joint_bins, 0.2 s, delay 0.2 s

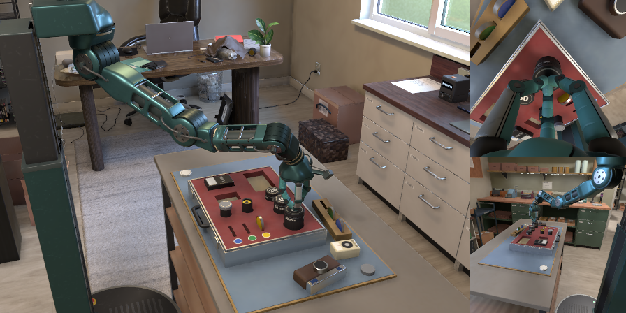R joints 44 55 46 34 -80 121, 550 -375 132, 1 -1 -100, -97 -26 -1, 0, tips 0 -7 152, 6 4 152, -5 3 152. Torso joints 673. Base. Camera 15 -1437 885, 28 85 -45, 95 -32 -1

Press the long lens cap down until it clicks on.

128 131 119 128 132 126 79 128 128 128 128 128 128 128 128 128 128 128 128 128
